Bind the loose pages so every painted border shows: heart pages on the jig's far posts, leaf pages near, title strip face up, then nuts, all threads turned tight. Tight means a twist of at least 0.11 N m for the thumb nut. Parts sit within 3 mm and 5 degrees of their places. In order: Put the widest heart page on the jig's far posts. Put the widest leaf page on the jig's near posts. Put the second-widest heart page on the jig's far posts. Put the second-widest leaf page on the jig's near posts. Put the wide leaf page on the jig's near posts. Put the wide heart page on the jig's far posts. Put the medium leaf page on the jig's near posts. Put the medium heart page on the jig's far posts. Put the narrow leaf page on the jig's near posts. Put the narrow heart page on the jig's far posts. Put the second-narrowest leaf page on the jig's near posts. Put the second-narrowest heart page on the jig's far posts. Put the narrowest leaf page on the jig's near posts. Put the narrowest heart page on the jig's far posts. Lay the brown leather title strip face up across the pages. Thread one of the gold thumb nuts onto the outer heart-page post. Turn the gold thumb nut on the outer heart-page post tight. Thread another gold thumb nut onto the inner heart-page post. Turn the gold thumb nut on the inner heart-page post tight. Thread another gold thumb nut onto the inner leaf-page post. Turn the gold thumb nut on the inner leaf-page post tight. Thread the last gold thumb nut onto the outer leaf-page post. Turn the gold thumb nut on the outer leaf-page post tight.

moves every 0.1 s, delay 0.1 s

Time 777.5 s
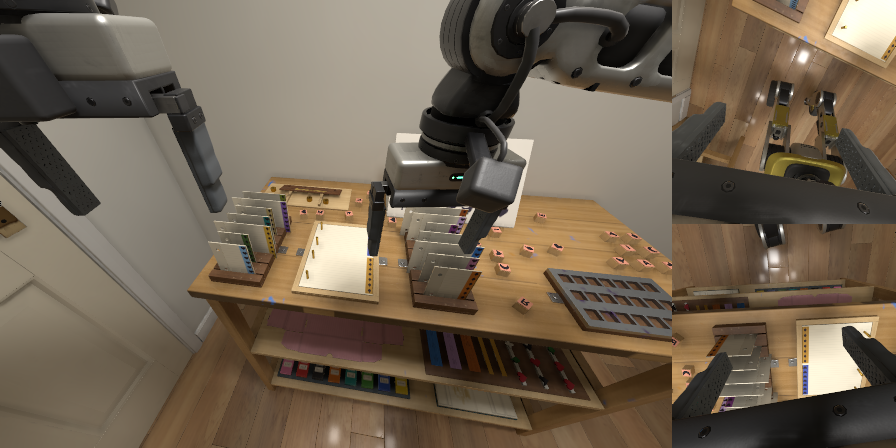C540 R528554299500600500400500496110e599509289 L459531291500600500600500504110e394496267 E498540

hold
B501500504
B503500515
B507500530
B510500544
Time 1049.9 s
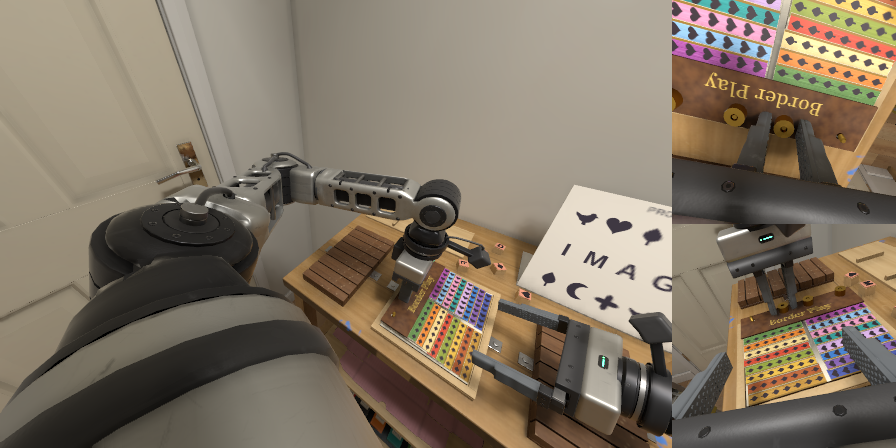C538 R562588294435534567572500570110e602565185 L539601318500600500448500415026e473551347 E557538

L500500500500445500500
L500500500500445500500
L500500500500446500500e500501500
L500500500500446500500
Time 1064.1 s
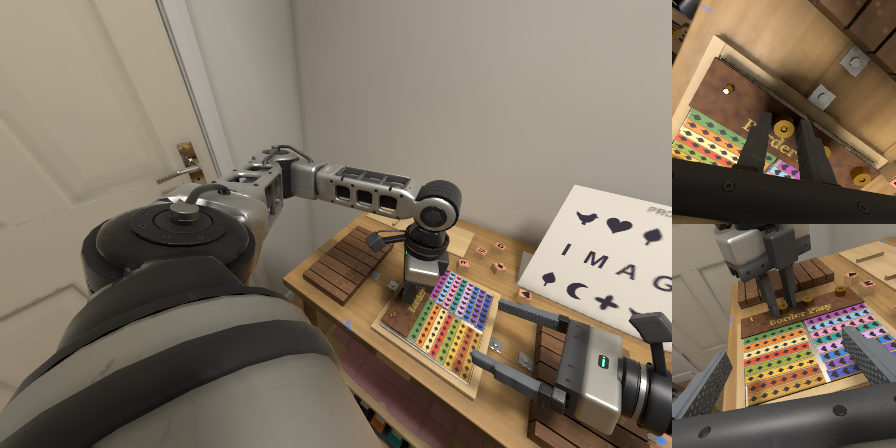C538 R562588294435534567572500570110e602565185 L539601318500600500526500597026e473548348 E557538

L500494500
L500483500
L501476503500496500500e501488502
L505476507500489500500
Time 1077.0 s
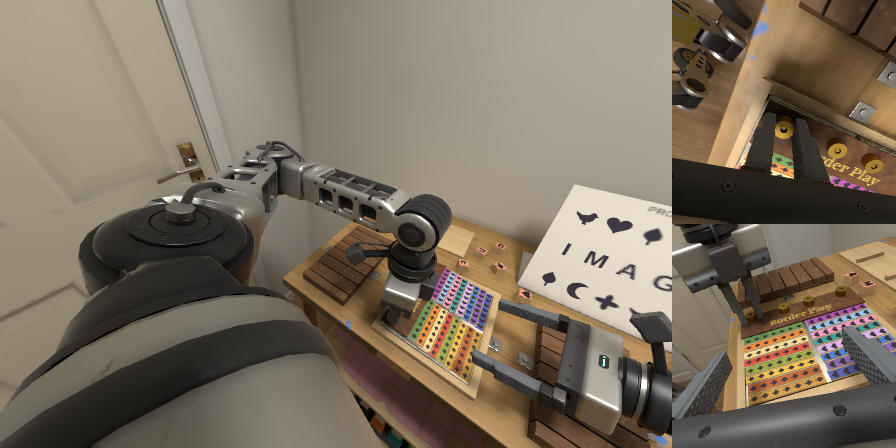C538 R562588294435534567572500570110e602565185 L529600307500600500543500590017e470546348 E557538

hold
hold
L500500500500496500500
L500500500500477500500
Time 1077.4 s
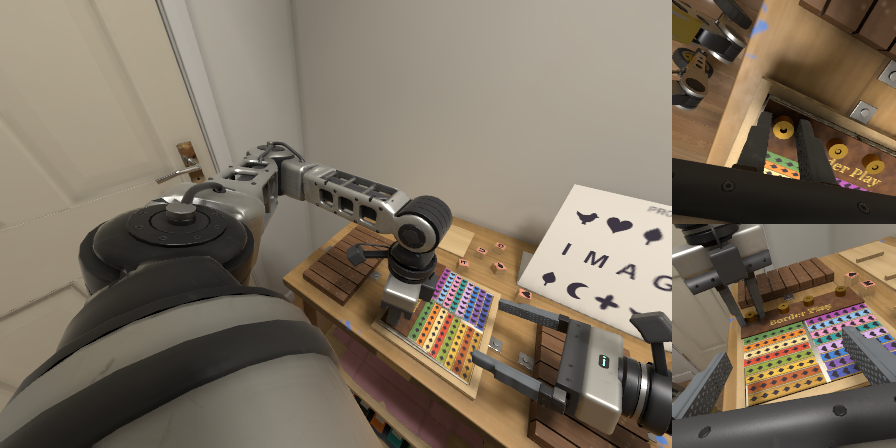C538 R562588294435534567572500570110e602565185 L530601307500600500543500590025e471546348 E557538

L500500500500456500500
L500500500500447500500
L500500500500446500500
L500500500501445500500
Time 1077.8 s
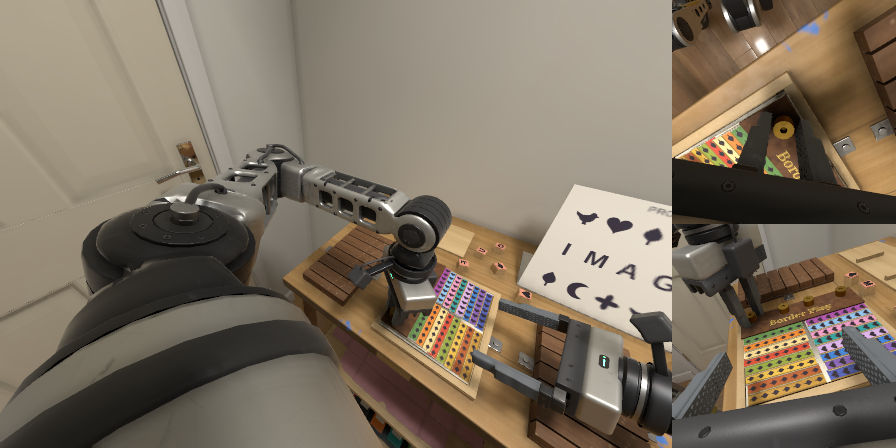C538 R562588294435534567572500570110e602565185 L530601307500600500490500599025e470547348 E557538

L500500500501445500500
L500500500500445500500e500500500
L500500500500445500500
L500499500500445500500
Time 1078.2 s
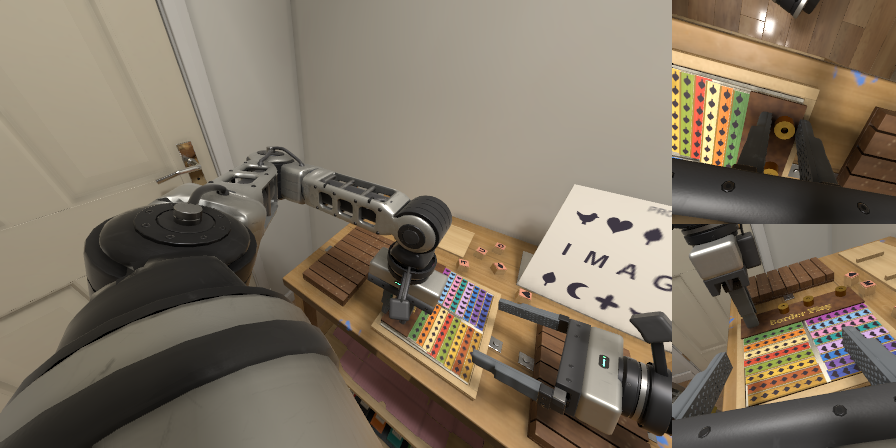C538 R562588294435534567572500570110e602565185 L530601307500600500414500550025e470548348 E557538

L500499500500445500500
L500500500500445500500
L500500500500445500500
L500500500500445500500
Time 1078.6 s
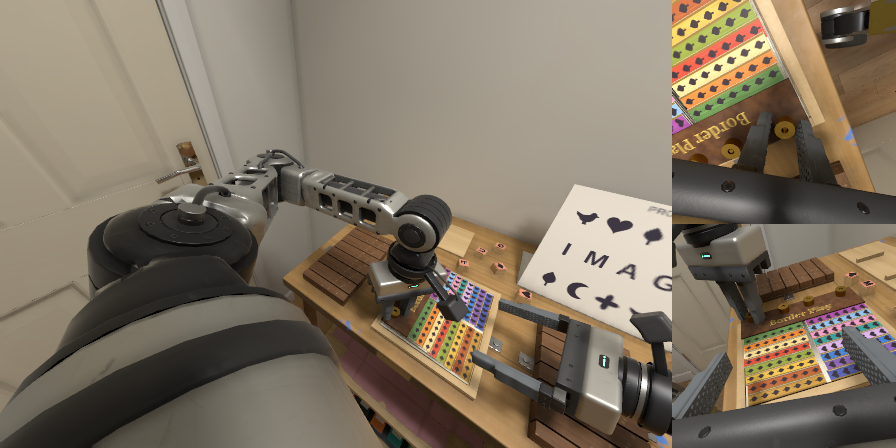C538 R562588294435534567572500570110e602565185 L530600307500600500405500470025e470549348 E557538

L500500500500445500500
L500500500500446500500e500500500
L500500500500446500500
L500500500500445500500
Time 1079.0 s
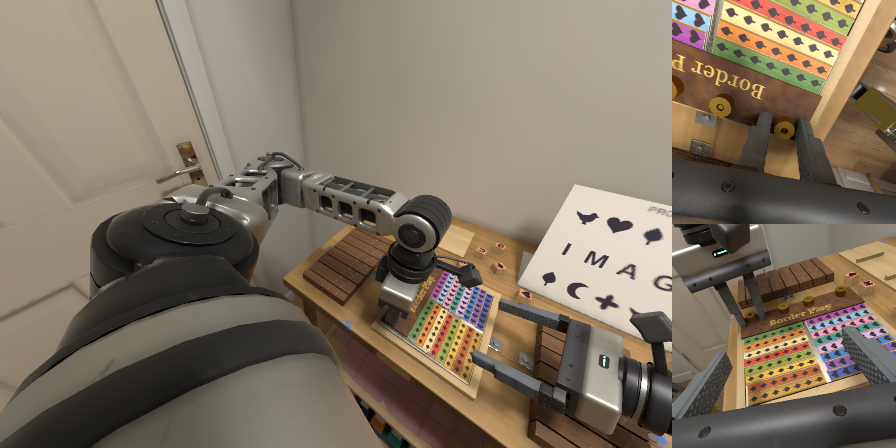C538 R562588294435534567572500570110e602565185 L530600307500600500458500409025e470551347 E557538

L500500500500445500500
L500500500500445500500
L500499500500445500500
L500500500500445500500
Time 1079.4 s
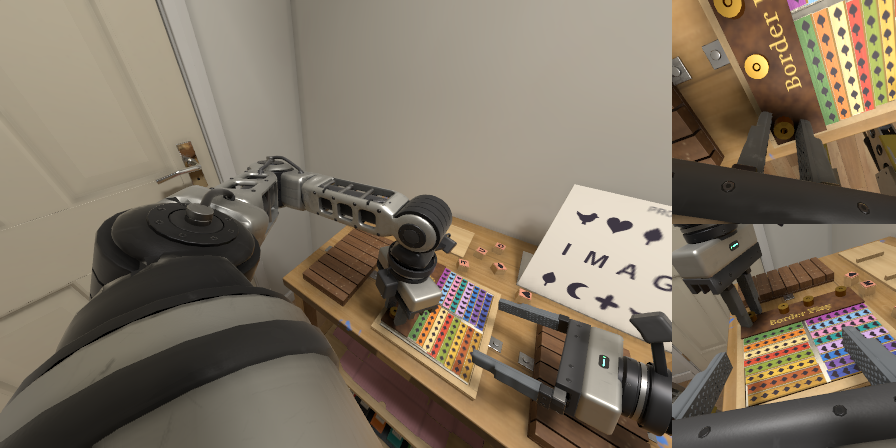C538 R562588294435534567572500570110e602565185 L530600307500600500539500408025e470552347 E557538

L500500500500445500500e500501500
L500500500500445500500
L500500500500445500500
L500500499500445500500
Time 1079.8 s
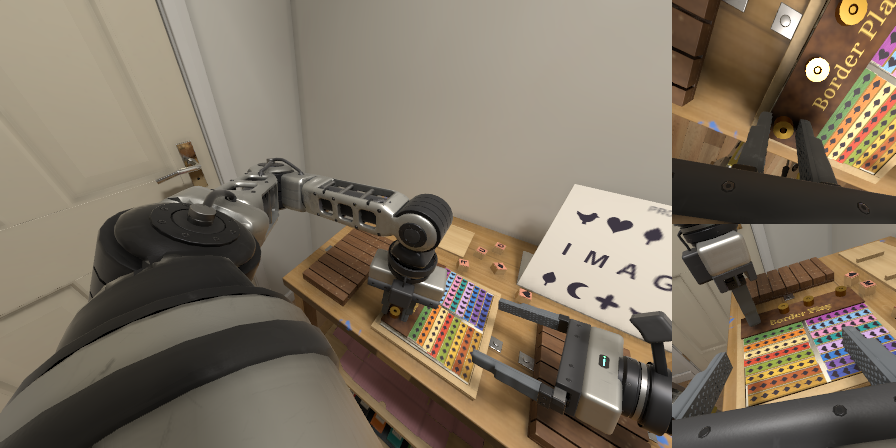C538 R562588294435534567572500570110e602565185 L530600307500600500595500468025e470553347 E557538

L500500500500445500500
L500500500500445500500
L500500500500449500500
L500500500500469500500
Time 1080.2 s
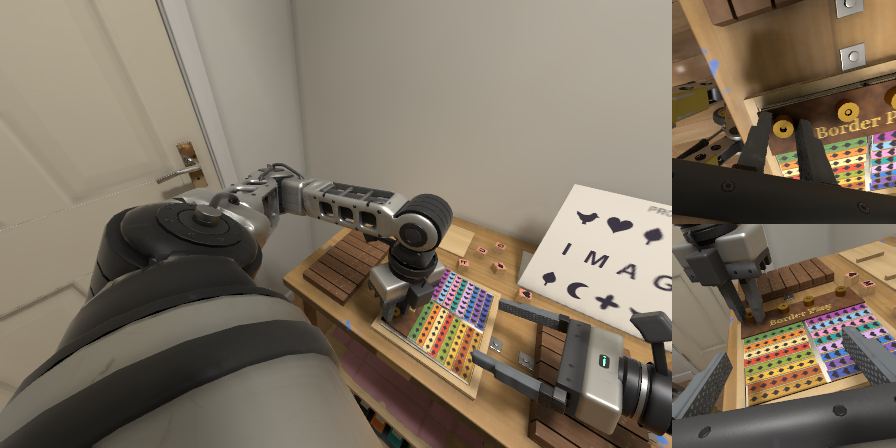C538 R562588294435534567572500570110e602565185 L530600307500600500592500539025e470556346 E557538

L500500500500489500500
hold
hold
L500500500500501500487
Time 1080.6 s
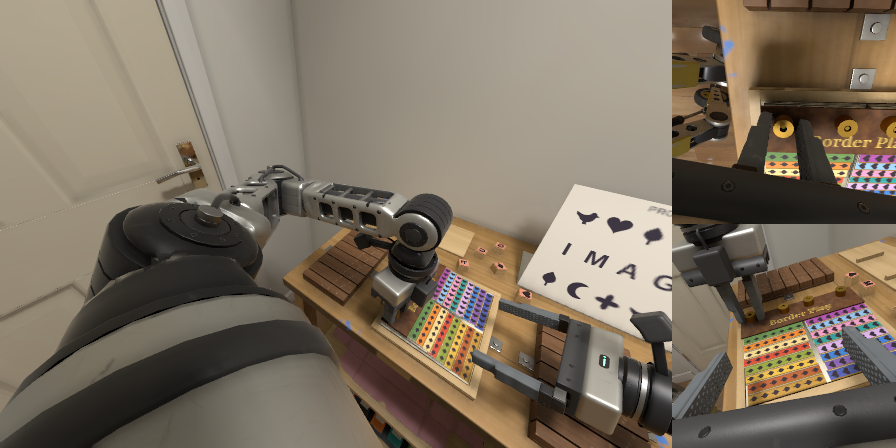C538 R562588294435534567572500570110e602565185 L530600307500600500577500564025e470557346 E557538

hold
hold
hold
L500500501500503499494
L500500501500523499500e499493501
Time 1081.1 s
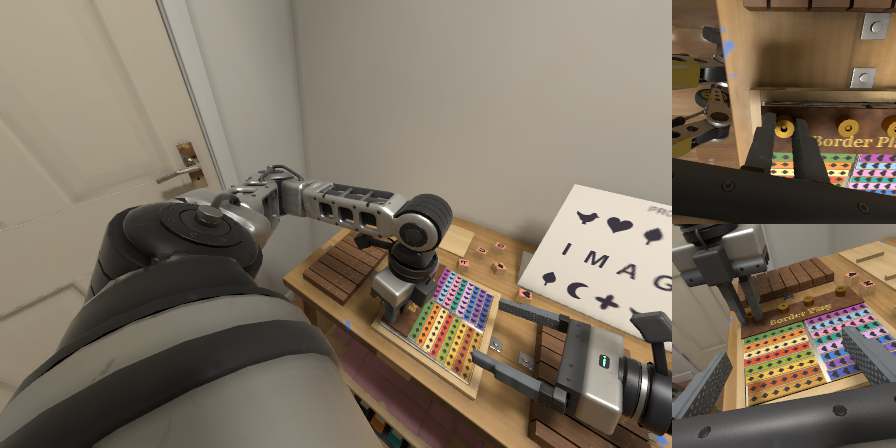C538 R562588294435534567572500570110e602565185 L529600307499600500578501563017e470557346 E557538

L500500501500544500500
L500500500500553500500
L500500500501554500500
L500500500500554500500
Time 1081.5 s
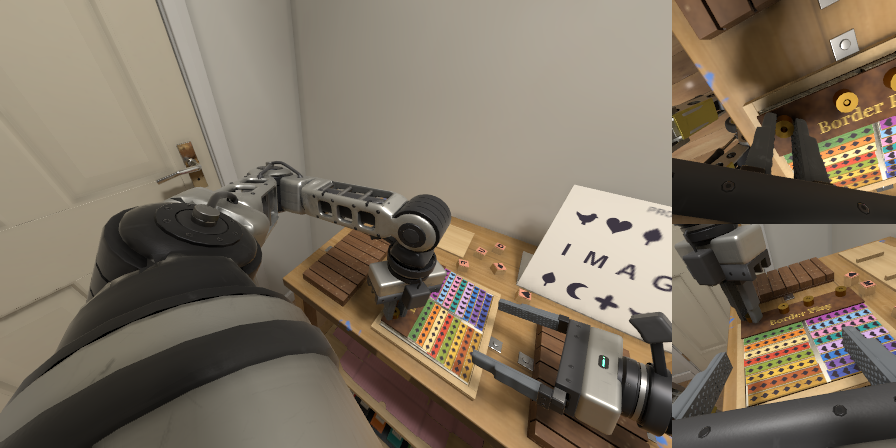C538 R562588294435534567572500570110e602565185 L529600307500600500599500513017e469555346 E557538

L500500500500555500500
L500500500500555500500
L500500500500555500500
L500500500500555500500
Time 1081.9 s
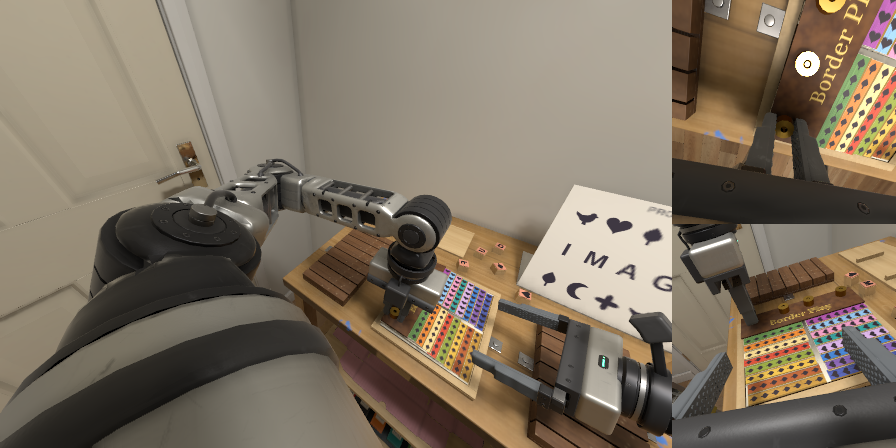C538 R562588294435534567572500570110e602565185 L529600307500600500577500436017e470554347 E557538

L500500500500555500500e500494502
L501500500500554500500
L501500500500554500500
L500500500500555500500
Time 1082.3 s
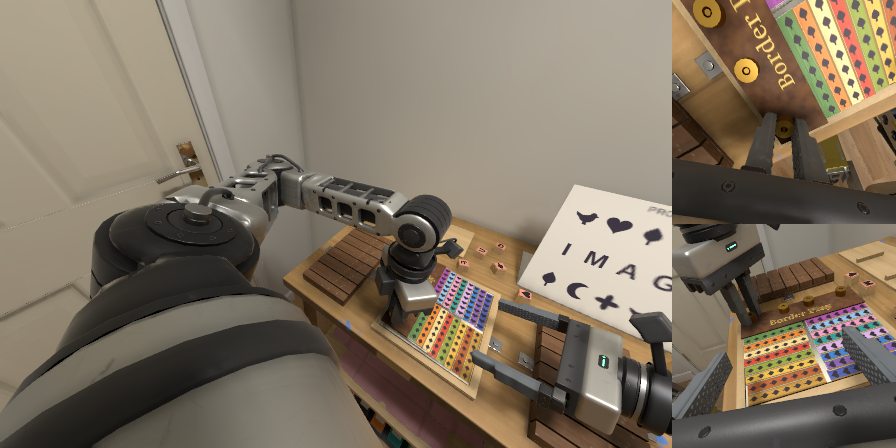C538 R562588294435534567572500570110e602565185 L529600307500600500504500400017e470552347 E557538

L500500500500555500500
L500500500500555500500
L500500500500555500500
L500500500500555500500
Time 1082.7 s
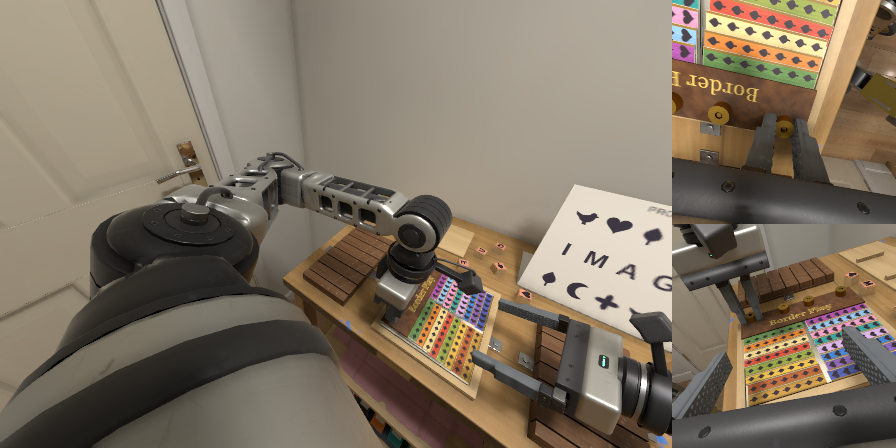C538 R562588294435534567572500570110e602565185 L529600307500600500429500430017e470551347 E557538

L500500500500554500500e501494501
L500500500500554500500
L500500500500555500500
L500500500500555500500
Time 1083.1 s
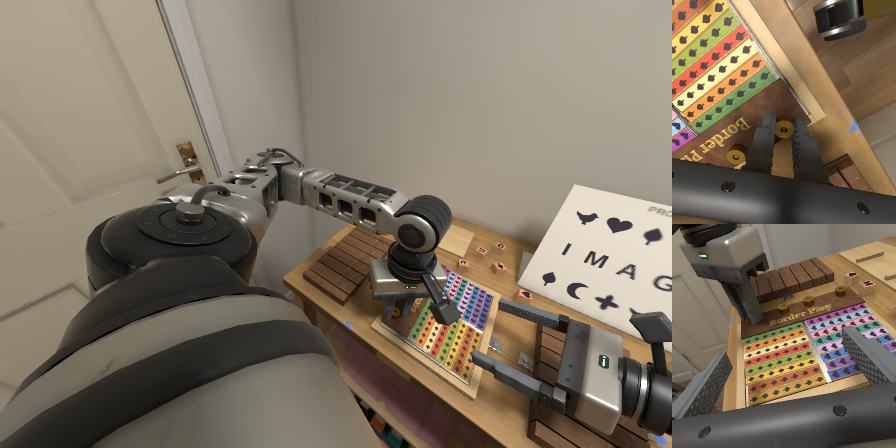C538 R562588294435534567572500570110e602565185 L529600307500600500400500505017e470549348 E557538

L500500500500555500500
L500500500500555500500
L500500500500555500500
L500500500500555500500
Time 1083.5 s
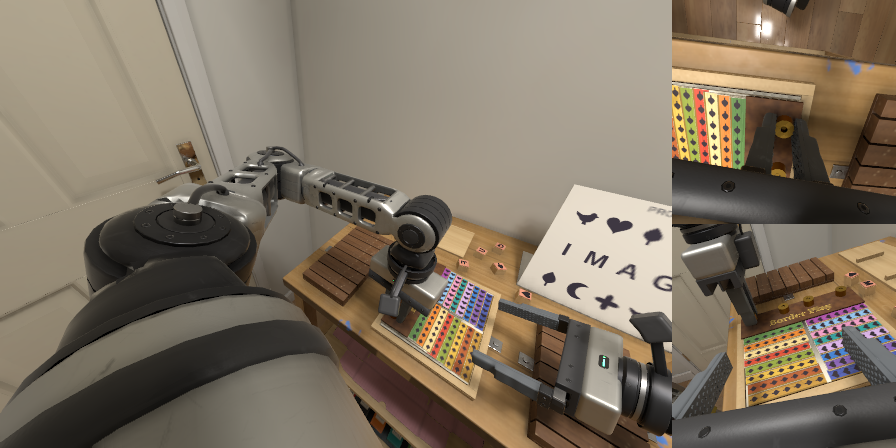C538 R562588294435534567572500570110e602565185 L530600307500600500437500577017e470548348 E557538

L500500500500554500500
L500500500500554500500e501494501
L500500500500551500500
L500500500500532500500
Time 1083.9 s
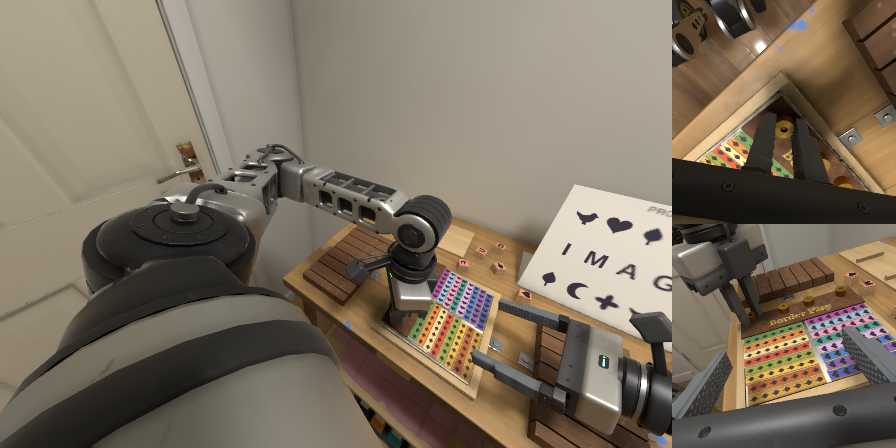C538 R562588294435534567572500570110e602565185 L530600307500600500504500600017e470546348 E557538

L500500501500511500500
hold
hold
L500500500500500500510
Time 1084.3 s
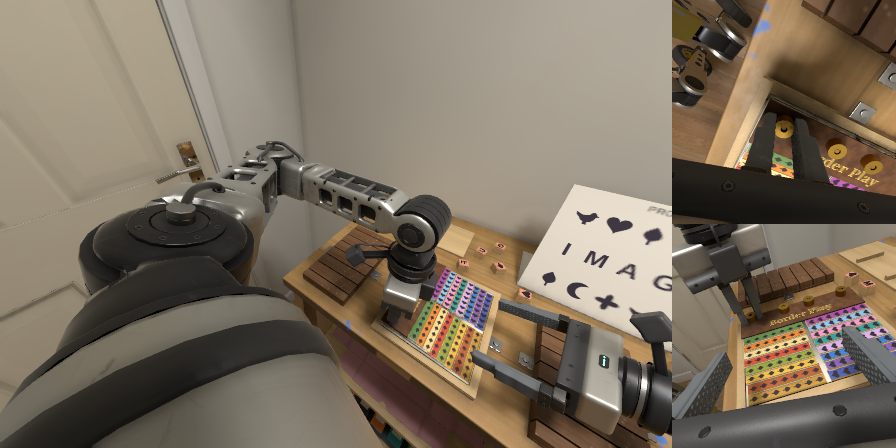C538 R562588294435534567572500570110e602565185 L529600307500600500542500591017e470546348 E557538

L500500500500500500509
hold
L500500500
L500500500500496500500
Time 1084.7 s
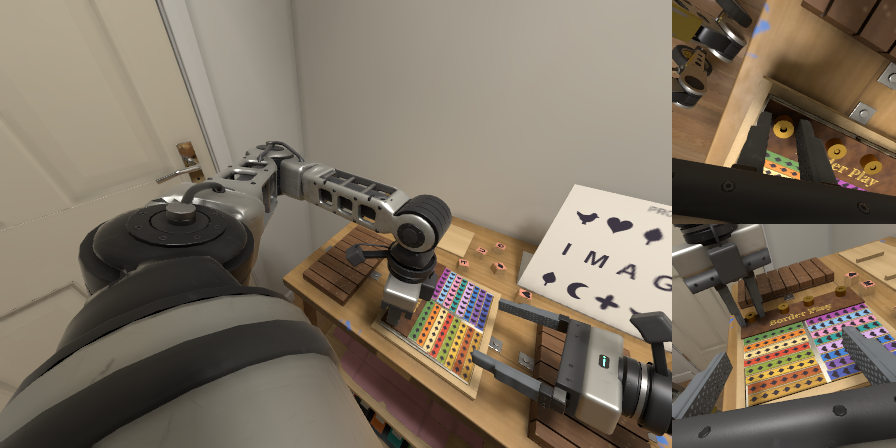C538 R562588294435534567572500570110e602565185 L529600307500600500542500591026e470546348 E557538

L500500500500477500500
L500500500500457500500
L500500500500447500500
L500500500500445500500
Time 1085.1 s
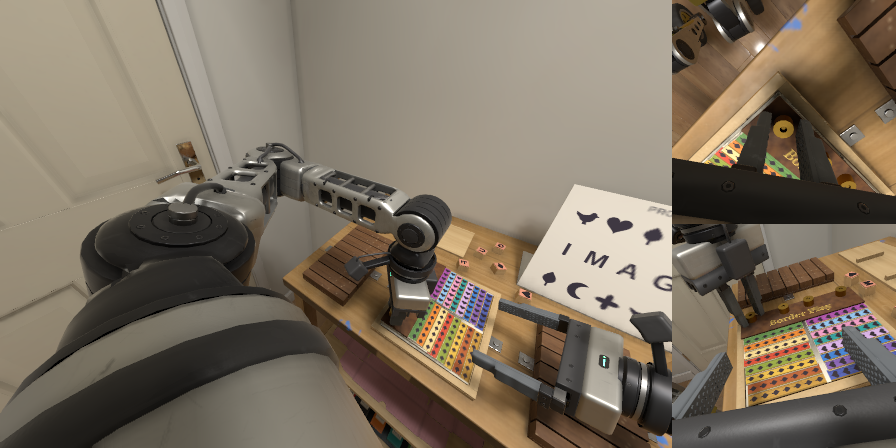C538 R562588294435534567572500570110e602565185 L529600307500600500499500600026e470546348 E557538

L500500500500445500500
L500500500500446500500
L500500500500446500500e500500500
L500500500500445500500
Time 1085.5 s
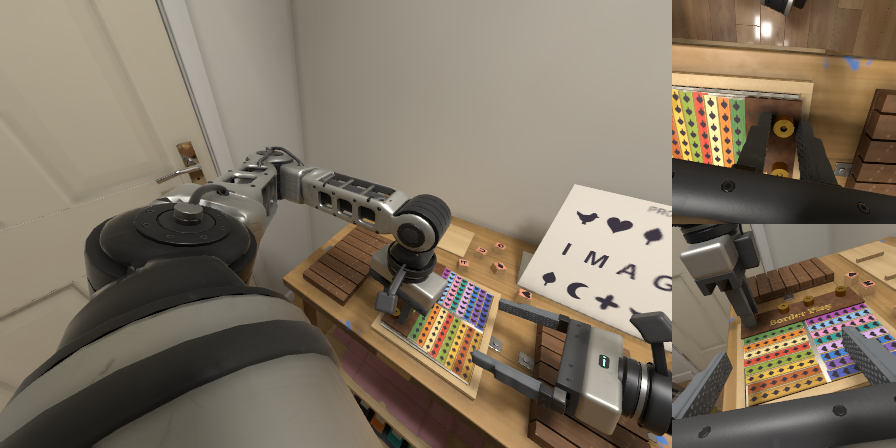C538 R562588294435534567572500570110e602565185 L529600307500600500425500566026e470548348 E557538

L500500500500445500500
L500500500500445501500
L500500500500445500500
L500500500500446500500
